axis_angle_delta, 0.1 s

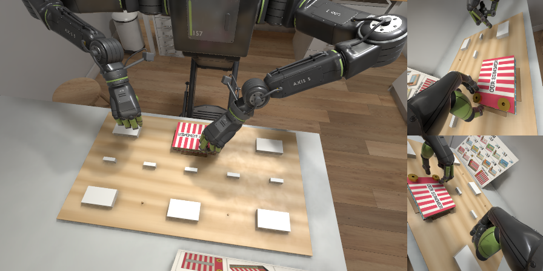R 420 -190 102, -1 0 -100, 88 48 0, 0, tips 21 44 80, 17 48 125, 6 43 74, -10 41 66, -22 39 60. L 434 55 57, -1 -1 -100, -63 78 0, 36, tips 15 -21 124, 23 -72 125, 6 -72 125, -10 -40 66, -21 -39 59. Base. Camera 777 59 636, -54 -6 -84, -14 99 2

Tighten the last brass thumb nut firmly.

right position: 0.0 0.0 0.0; thumb: 0.0 0.0 0.0; index: 0.0 0.0 0.0; middle: 0.0 0.0 0.0; ring: 0.0 0.0 0.1; little: 0.0 0.0 0.0
left position: 0.1 0.0 -0.1; rotation: 0.00 0.00 1.00 17.5; gripper: 3.6; thumb: 0.0 0.1 0.0; index: 0.0 0.0 0.0; middle: 0.0 0.0 0.0; ring: 0.0 0.0 0.0; little: 0.0 0.0 -0.1
base: 0.0 0.0 0.0
